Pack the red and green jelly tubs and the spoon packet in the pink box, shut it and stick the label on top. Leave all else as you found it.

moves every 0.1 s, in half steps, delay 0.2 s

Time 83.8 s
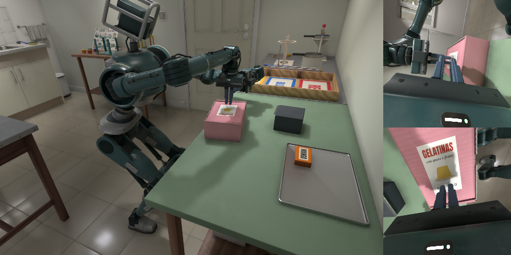C529 R538604488499600500405499530016e486552433 L546597512427515433511599510024e523602587

R458438454500500500540 L504472517500498498500
R460440454 L504474515
R464446458e460478472 L504478513
R472460470 L503486508
R483474479 L501490506
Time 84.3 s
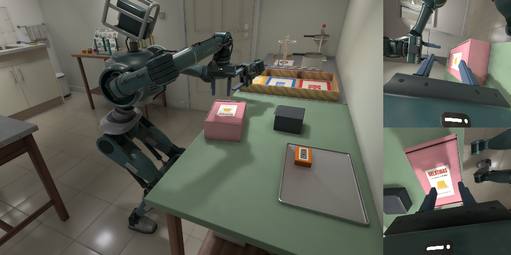C529 R527588476500600500405500530061e475546423 L547590516428516433512599511060e523599590

R493488491
R498496498
hold
hold
hold
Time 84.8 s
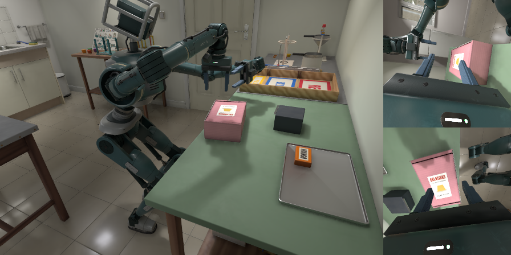C529 R524583472500600500404500530070e472545421 L547588517428516433512599510060e523598590

hold
hold
hold
hold
hold
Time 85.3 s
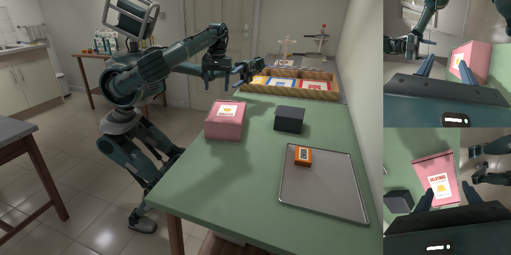C529 R524583472500600500404500530070e472545421 L547588517428516433512599510060e523599590

hold
